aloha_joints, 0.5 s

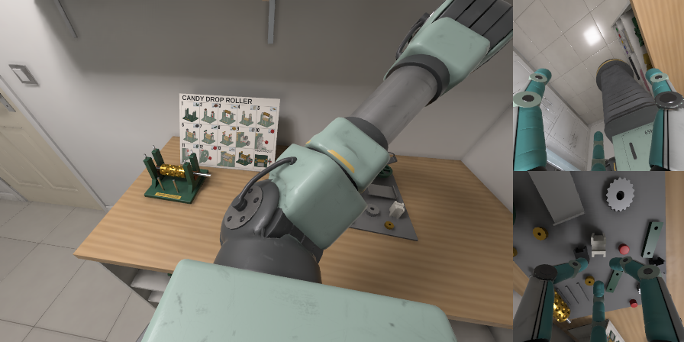R joints 49 143 -127 93 -48 43 41, -199 -647 92, 0 0 -100, 80 61 0, 38, tips 0 -27 147, 24 14 147, -23 14 147. L joints 129 10 -94 75 -100 128 -69, 452 12 433, 0 0 -100, 0 -100 0, 142, tips 0 82 147, 71 -41 147, -71 -41 147. Torso joints 402. Base. Head -80 42. Camera 37 -85 583, 13 -73 -67, -98 -18 0
[2.247, 0.180, -1.639, 1.309, -1.737, 2.241, -1.196, 1.00, 0.000, 0.082, 0.147, 0.071, -0.041, 0.147, -0.071, -0.041, 0.147, 0.855, 2.497, -2.213, 1.618, -0.845, 0.759, 0.721, 0.27, 0.000, -0.027, 0.147, 0.024, 0.014, 0.147, -0.023, 0.014, 0.147, 0.402, 0.000, 0.000, 0.000, -1.394, 0.734]

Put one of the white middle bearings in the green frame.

[2.247, 0.179, -1.640, 1.308, -1.737, 2.241, -1.196, 1.00, 0.000, 0.082, 0.147, 0.071, -0.041, 0.147, -0.071, -0.041, 0.147, 0.890, 2.464, -2.249, 1.608, -0.850, 0.719, 0.736, 0.27, 0.000, -0.028, 0.146, 0.024, 0.013, 0.147, -0.024, 0.014, 0.147, 0.402, 0.000, 0.000, 0.000, -1.392, 0.734]
